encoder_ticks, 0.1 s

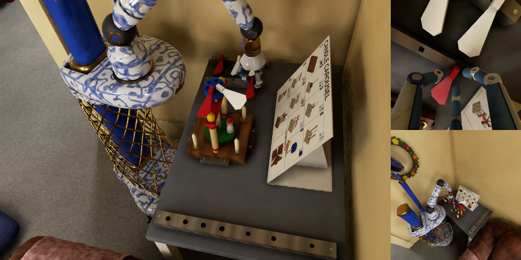R joints -27 44 6 110 4 24 11, 421 252 830, -3 10 -100, 96 29 0, 33, tips 0 -25 146, 20 12 147, -22 13 146. Torso joints 578. Base. Camera 839 -630 1694, -43 49 -75, 84 52 -14
1739,2550,2113,3305,2090,2321,2173,33,0,-25,146,20,12,147,-22,13,146,578,0,0,2048

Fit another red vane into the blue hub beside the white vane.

1739,2550,2113,3305,2090,2321,2173,25,0,-21,146,16,9,147,-18,10,146,578,0,0,2048
